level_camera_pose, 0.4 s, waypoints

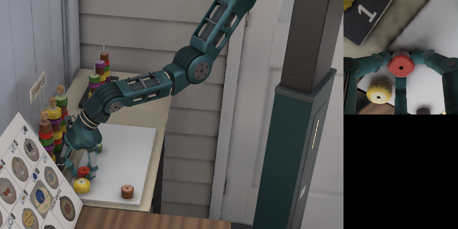R -196 868 1218, 0 100 0, 99 0 10, 35, tips 0 -25 152, 23 13 153, -22 13 153. Base. Camera 894, 3 48 87, 100 -6 0
R451717554500600500599500510035t500500500i500500500m500500500 B500500500

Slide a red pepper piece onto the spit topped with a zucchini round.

R451711555500600500599500510019t500505498i493496497m506497497
